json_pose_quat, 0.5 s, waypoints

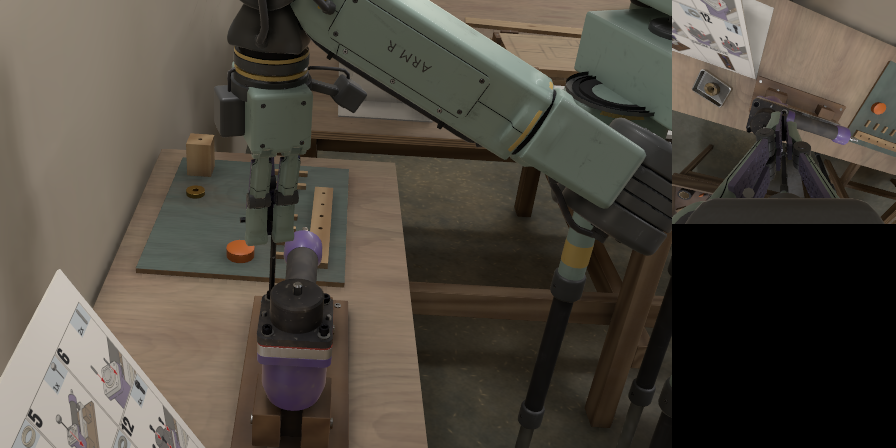R 711 126 261, 0 0 -100, -3 -100 0, 4. Camera 898 758 666, -32 -79 -52, -94 34 6
{"arm": {"position": [0.711, 0.126, 0.261], "rotation": [0.000, -1.000, 0.015, 0.000], "gripper": 0.004}}

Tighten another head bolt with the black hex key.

{"arm": {"position": [0.710, 0.126, 0.267], "rotation": [0.000, -1.000, 0.020, 0.001], "gripper": 0.000}}
